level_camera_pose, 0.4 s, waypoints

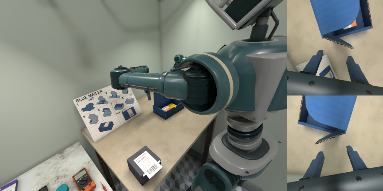R 226 442 1022, -15 99 -7, -91 -11 40, 54. L -6 442 839, 10 98 16, 14 14 -98, 57. Base. Camera 615, -4 46 89, 100 10 0
R557611505485599493409489540054 L499610460510598516514514402057 B500500500

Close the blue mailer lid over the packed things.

R552611499481598498409483537059 L506611463508598520514519403059
